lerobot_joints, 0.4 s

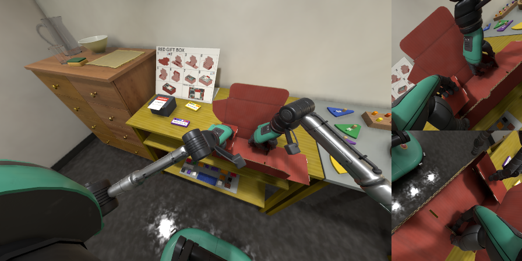R joints 59 24 -51 91 48 -90 -50, 548 -98 762, 24 -47 -85, 1 88 -48, 25, tips 16 41 124, 21 56 124, 3 105 125, -12 107 122, -28 104 102. L joints 23 31 -37 131 4 -76 38, 473 71 801, 23 -6 -97, -95 21 -24, 64, tips 17 -9 124, 22 -87 125, 4 -88 125, -13 -87 121, -28 -89 109. Torso joints 180. Base. Camera 165 33 1223, 60 30 -74, 37 -92 -8
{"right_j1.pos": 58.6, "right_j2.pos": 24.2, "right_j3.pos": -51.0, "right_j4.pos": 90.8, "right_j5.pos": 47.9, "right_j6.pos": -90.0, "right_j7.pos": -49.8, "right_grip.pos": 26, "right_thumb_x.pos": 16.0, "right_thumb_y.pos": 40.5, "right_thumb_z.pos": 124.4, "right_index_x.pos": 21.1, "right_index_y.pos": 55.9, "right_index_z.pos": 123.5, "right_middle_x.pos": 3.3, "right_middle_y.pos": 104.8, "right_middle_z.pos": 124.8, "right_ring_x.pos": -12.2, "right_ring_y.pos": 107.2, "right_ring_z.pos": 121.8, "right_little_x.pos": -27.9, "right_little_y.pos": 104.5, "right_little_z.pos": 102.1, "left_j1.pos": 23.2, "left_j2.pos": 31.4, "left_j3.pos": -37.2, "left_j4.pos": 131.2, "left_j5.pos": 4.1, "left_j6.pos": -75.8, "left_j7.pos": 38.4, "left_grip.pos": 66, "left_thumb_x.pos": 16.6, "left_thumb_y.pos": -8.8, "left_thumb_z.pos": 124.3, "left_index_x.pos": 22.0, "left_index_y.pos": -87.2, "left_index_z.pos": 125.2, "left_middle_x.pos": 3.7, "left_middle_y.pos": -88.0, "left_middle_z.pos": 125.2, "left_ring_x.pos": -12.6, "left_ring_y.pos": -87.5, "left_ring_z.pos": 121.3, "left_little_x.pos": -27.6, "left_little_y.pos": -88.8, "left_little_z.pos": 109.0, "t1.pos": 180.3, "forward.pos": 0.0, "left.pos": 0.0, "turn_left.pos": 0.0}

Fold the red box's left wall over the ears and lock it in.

{"right_j1.pos": 59.2, "right_j2.pos": 23.3, "right_j3.pos": -52.4, "right_j4.pos": 88.2, "right_j5.pos": 47.0, "right_j6.pos": -90.3, "right_j7.pos": -50.7, "right_grip.pos": 10, "right_thumb_x.pos": 15.0, "right_thumb_y.pos": 62.8, "right_thumb_z.pos": 115.4, "right_index_x.pos": 20.6, "right_index_y.pos": 47.7, "right_index_z.pos": 120.8, "right_middle_x.pos": 6.7, "right_middle_y.pos": 109.4, "right_middle_z.pos": 124.9, "right_ring_x.pos": -12.2, "right_ring_y.pos": 107.2, "right_ring_z.pos": 121.8, "right_little_x.pos": -27.7, "right_little_y.pos": 103.8, "right_little_z.pos": 102.6, "left_j1.pos": 22.4, "left_j2.pos": 42.7, "left_j3.pos": -33.2, "left_j4.pos": 130.9, "left_j5.pos": 24.4, "left_j6.pos": -61.0, "left_j7.pos": 24.6, "left_grip.pos": 66, "left_thumb_x.pos": 15.3, "left_thumb_y.pos": -7.5, "left_thumb_z.pos": 124.3, "left_index_x.pos": 21.1, "left_index_y.pos": -86.7, "left_index_z.pos": 125.2, "left_middle_x.pos": 3.9, "left_middle_y.pos": -86.1, "left_middle_z.pos": 125.4, "left_ring_x.pos": -12.6, "left_ring_y.pos": -87.6, "left_ring_z.pos": 121.4, "left_little_x.pos": -27.9, "left_little_y.pos": -89.0, "left_little_z.pos": 109.1, "t1.pos": 179.5, "forward.pos": 0.0, "left.pos": 0.0, "turn_left.pos": 0.0}
